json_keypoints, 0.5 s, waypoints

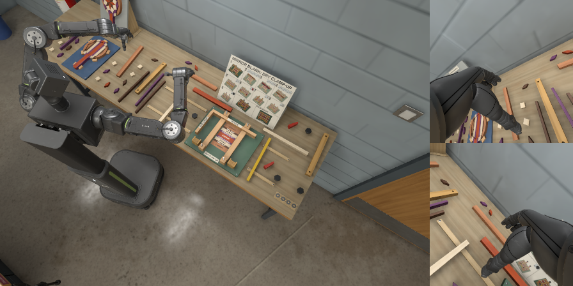R 457 -443 231, 1 12 -99, 100 -6 0, 81, tips 13 -10 103, 18 89 104, 3 90 105, -11 90 102, -24 88 86. L 543 -98 342, 0 0 -100, -100 0 0, 81, tips 13 10 103, 18 -89 104, 3 -90 105, -11 -90 102, -24 -88 86. Base. Camera -348 -829 1355, 38 10 -92, 25 -97 0
{"right": {"points": [456.6, -457.8, 350.3, 407.2, -439.8, 231.3, 507.7, -446.1, 231.2], "thumb": [12.6, -10.4, 103.3], "index": [17.7, 89.0, 104.3], "middle": [3.3, 89.6, 105.3], "ring": [-10.5, 89.9, 102.2], "little": [-23.7, 87.9, 85.7]}, "left": {"points": [543.4, -98.2, 461.7, 493.0, -97.9, 341.7, 593.6, -97.9, 341.6], "thumb": [12.7, 10.3, 103.3], "index": [17.7, -89.1, 104.2], "middle": [3.3, -89.6, 105.2], "ring": [-10.5, -90.1, 102.1], "little": [-23.7, -87.9, 85.7]}, "base": [0.0, 0.0, 0.000]}

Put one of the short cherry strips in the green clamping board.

{"right": {"points": [523.9, -404.2, 317.1, 472.8, -403.4, 197.5, 573.4, -404.0, 196.8], "thumb": [12.5, -10.3, 103.3]}, "left": {"points": [543.6, -97.4, 461.7, 493.2, -97.3, 341.8, 593.8, -97.3, 341.7]}, "base": [0.0, 0.1, 0.000]}
